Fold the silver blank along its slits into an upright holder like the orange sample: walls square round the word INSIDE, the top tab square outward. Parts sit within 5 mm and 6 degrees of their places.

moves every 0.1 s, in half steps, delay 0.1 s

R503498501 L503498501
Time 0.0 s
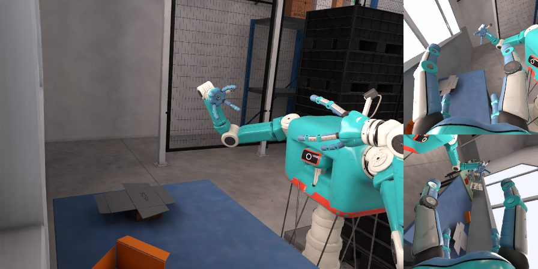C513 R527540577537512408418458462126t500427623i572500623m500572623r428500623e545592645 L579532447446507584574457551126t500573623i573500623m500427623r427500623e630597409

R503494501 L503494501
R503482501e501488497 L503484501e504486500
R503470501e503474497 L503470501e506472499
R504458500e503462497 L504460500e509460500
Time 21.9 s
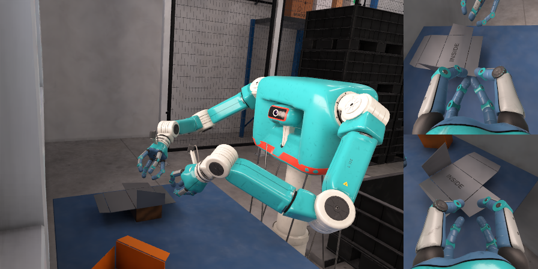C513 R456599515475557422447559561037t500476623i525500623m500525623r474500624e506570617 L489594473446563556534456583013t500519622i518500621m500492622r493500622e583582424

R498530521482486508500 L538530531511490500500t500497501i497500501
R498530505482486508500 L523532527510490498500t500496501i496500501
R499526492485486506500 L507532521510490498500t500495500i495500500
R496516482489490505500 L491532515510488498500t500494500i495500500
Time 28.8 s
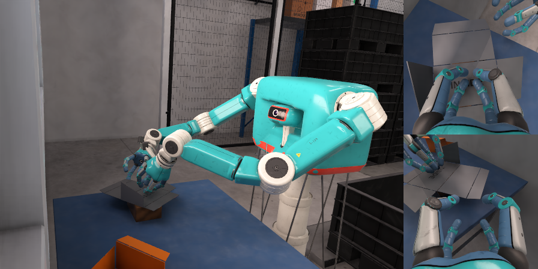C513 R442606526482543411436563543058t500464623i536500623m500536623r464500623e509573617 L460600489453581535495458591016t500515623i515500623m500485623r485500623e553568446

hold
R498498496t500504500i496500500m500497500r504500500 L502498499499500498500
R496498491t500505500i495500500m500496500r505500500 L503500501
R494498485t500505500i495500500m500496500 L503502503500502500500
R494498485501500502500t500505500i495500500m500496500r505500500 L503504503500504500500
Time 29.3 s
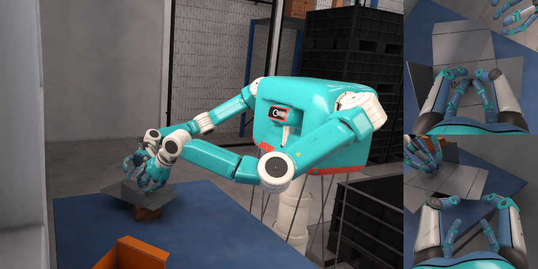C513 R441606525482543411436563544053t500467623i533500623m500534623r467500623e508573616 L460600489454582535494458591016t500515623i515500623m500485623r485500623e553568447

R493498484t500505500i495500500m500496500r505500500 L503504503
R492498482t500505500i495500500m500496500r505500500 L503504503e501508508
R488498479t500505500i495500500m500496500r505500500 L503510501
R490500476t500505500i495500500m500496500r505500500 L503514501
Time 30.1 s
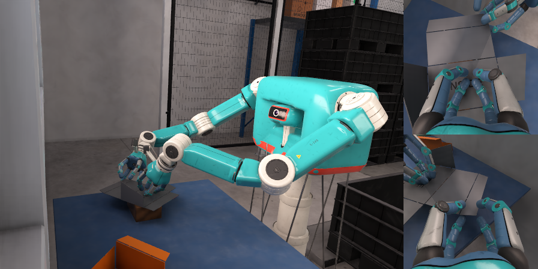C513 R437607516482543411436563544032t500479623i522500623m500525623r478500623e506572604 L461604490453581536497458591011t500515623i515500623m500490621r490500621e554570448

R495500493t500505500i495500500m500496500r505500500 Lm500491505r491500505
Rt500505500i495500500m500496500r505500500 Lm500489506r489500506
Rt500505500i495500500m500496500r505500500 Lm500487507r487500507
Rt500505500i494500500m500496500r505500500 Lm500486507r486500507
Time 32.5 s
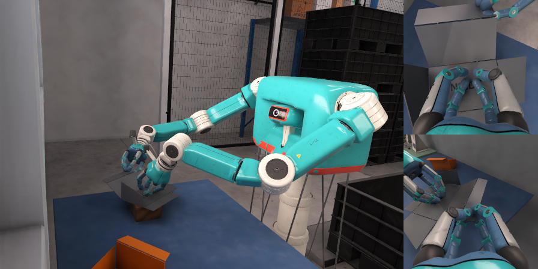C513 R439596514485537408443573538000t500498619i508500623m500509622r490500624e504569606 L461603490453580536497458591015t500515623i515500623m500487623r486500623e554569448

R531474476 Lr469500506
R533478475i458501452r543501451 Lm500470506
R533484475t500521483i458501452r543501451
R533490475i458501452r543501450
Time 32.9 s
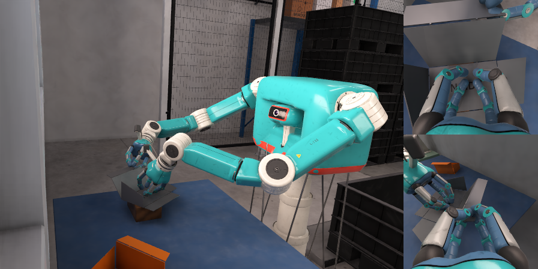C513 R444591511485537408443573538000t500498619i508500623m500509622r490500624e504568610 L461603491453580536497458591016t500515623i515500623m500485623r485500623e554569448

R533494475i458502452r543501450
R531498476i458502452r543502450 Lr470500506
R529502476i458502452r543502450
R526506480t500520484i458502452r543502450
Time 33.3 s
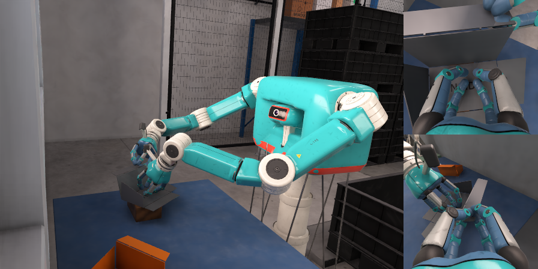C513 R449589508485536408443573538000t500498619i508500623m500509622r490500624e504567612 L461603491453580536497458591016t500515623i515500623m500485623r485500623e554569448

R521508482i458502452m499462459r543502450
R517510484i458502451m499462459r543502449
Ri458502451m499462459r543502449
R510510489i458502452m499462459r543502449
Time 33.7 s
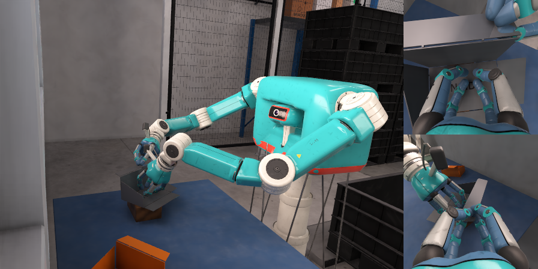C513 R452588506485536408443573538000t500498619i508500623m500509622r490500624e504567613 L461603491453580536497458591016t500515623i515500623m500485623r485500623e554569448

Rt500520485i458502451m499462459r543502449
Ri457502451r543502448
Rt500519485i457502451m499462458r543502448
R509510490i457502451m499462458r543502448
R510510489t499519486i457502451m499462458r543502448
R512510488i457502450m499462458r543502447 Lr470500507
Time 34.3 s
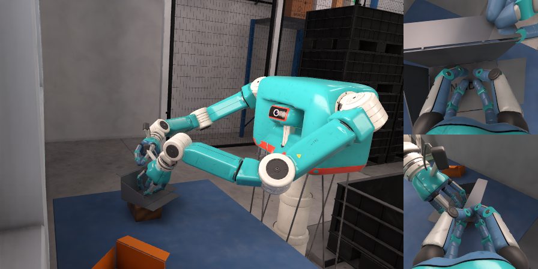C513 R452588506485536408443573538000t500498620i508500623m500509622r490500624e504567613 L461603491453580536497458591016t500515623i515500623m500485623r485500623e554569448

R512510488t499518486i457502450m499462458r543502447
Ri457502450r543502447
Rt499518487i457502450m499462458r543502447 Lm500471506
Ri457503450m499461458r543502447
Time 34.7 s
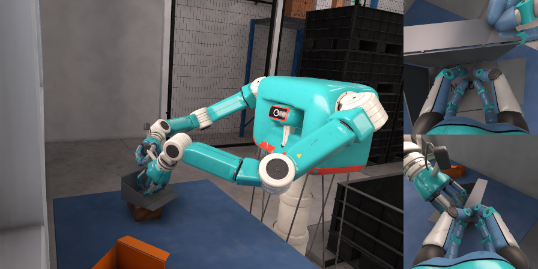C513 R453588506485536408443573538000t500498620i508500623m500509622r490500624e504567613 L461603491453580536497458591017t500515623i515500623m500485623r485500623e554569448

Ri457503450m499461458r543502447
Rt499517488i457503450m499462458r543502446 Lr471500506
R507510490i457503450m499462459r543502446
R505512491504498494500t500511493i468502474m499473478r533502472 Lm500472507
R498504496502498499500t500502499i494501497m500494497r507501497
R495498502503500501500t500499500i501500500m500501500r499500500
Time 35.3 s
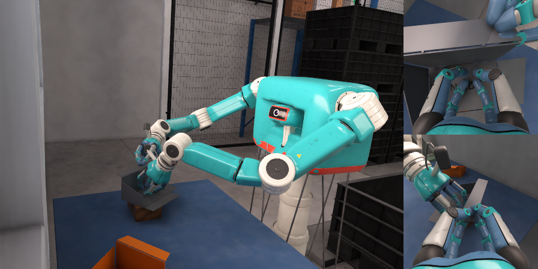C513 R453588506486535408443573537000t500497620i508500624m500509622r490500624e504567613 L461603491453580536497458591017t500515623i515500623m500485623r485500623e554569448

R492498506t500498500i503500500m500502500r498500500 Lm500472506
R490498513t500497499i504500499m500503499r497500499
R493498523499500498500t500494500i507500499m500505499r494500498
R496500530t500484502i514500500m500515500r487500498
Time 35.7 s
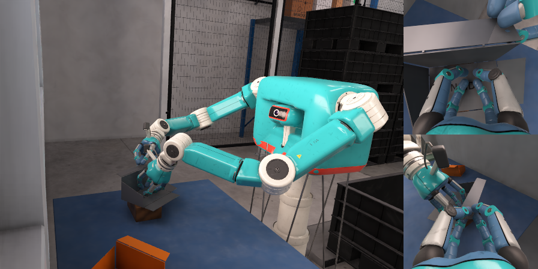C513 R452588508485536408443573538005t500494620i511500623m500513622r485500625e504567613 L461603491452580536497457590016t500515623i515500623m500485624r485500624e554570448

R499502538t500484503i513500500m500512501r487500497
R506508539503502501500t500488502i509500500m500508501r491500499 Lm500473506
R515520539506506504500t500494501r498500500 Lr472500506
R521534539508510508500e512490552
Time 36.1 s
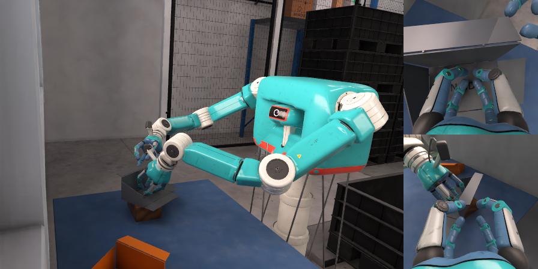C513 R453589516484536408442572539033t500477623i523500623m500524623r474500622e506568620 L461603491452580536497458590016t500515623i515500623m500485624r485500624e554570448

R524550540511516510500e513486553
R523556533512518512500e516496541
R521552519508518508500
R523544503504518505500 Lm500473505r472500505
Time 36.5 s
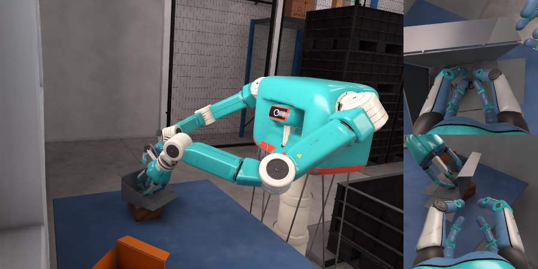C513 R458599524470542414442564551035t500476623i524500623m500524623r475500623e509566631 L461603491452580536497458590016t500515623i515500623m500485624r485500624e554569448

R533538485503518501500
R542532475500518500500 Lr473500505
R540518471500516500500 Lm500474506
R533508470502514499500 Lm500474506r473500506
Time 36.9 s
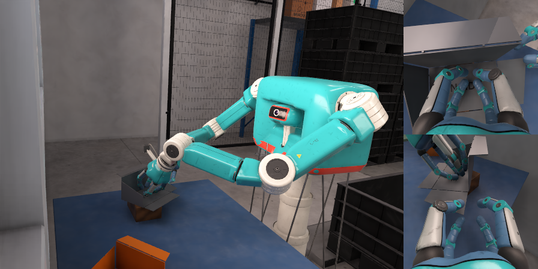C513 R466607521459542419449563558035t500476623i524500623m500524623r475500623e521582628 L461603491453580536497458590017t500515623i515500623m500485623r485500623e554569448

R527502466502510499500
R522500462502508499500e526532460
R518498461502506499500e517524460
R514498463502504499500e515520460
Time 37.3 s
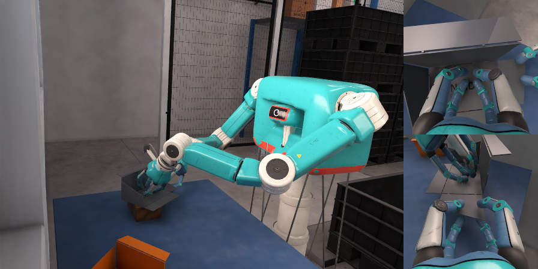C513 R472608514454543423454563563035t500476623i524500623m500524623r475500623e529592620 L461603491453580536497458591017t500515623i515500623m500485623r485500623e554569448

R509498472500504500500e510514469
R505500481e507508482 Lr474500506
Lm500475506
hold
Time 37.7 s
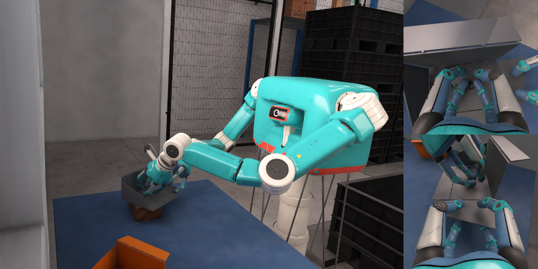C513 R474607508452543424455563564035t500476623i524500623m500524623r475500623e532595613 L461603491453580536497458591017t500515623i515500623m500485623r485500623e554570448

hold
R497490499
R498480496500498500500
R498472495498498501500
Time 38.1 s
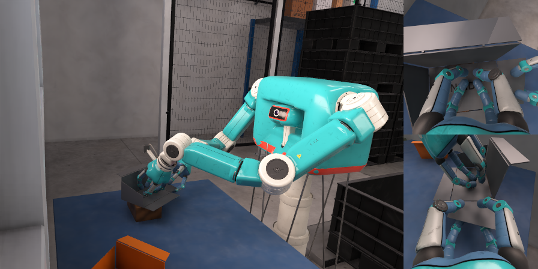C513 R475606508452543424455563564035t500476623i524500623m500524623r475500623e532595613 L461603491453580536497458591017t500515623i515500623m500485623r485500623e554570448

R495472493496498502500
R494466492495500502500r502500500
R491462489493500505500r504500499
R491464484493500505500m500494498r506500499 Lm500476506r475500506
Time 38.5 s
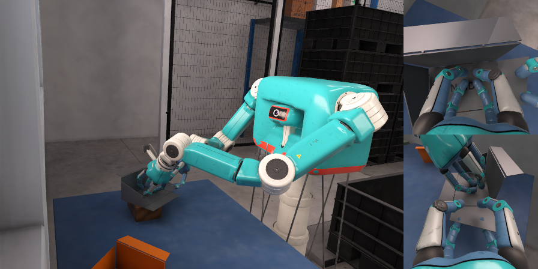C513 R474602508452542423454563563040t500476623i524500623m500529624r471500624e531594612 L461603491453580536497458591017t500515623i515500623m500485623r485500623e554570448

R487468481493500505500m500493498r507500498
R487472480493500503500m500492497r508500498 Lr475500507
R486474478493500505500m500491497r509500498 L507536495499500494500
R485474476493498505500m500490497r510500497
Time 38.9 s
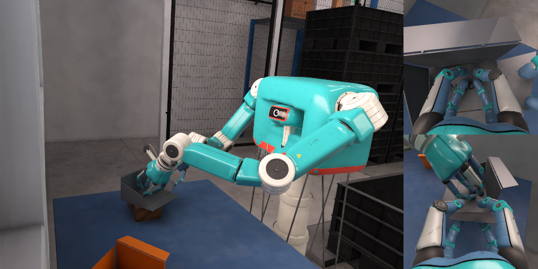C513 R473598505452539422454564561040t500476623i524500623m500529624r470500624e530594610 L460603490452580536497458591017t500515623i515500623m500485623r485500623e554569448

R485476476493498505500m500489497r511500497
R486480478493500505500m500488497r512500497
R487482481493500505500m500487496r513500496 Lm500478506
R488486483m500486496r514500496 L507538501
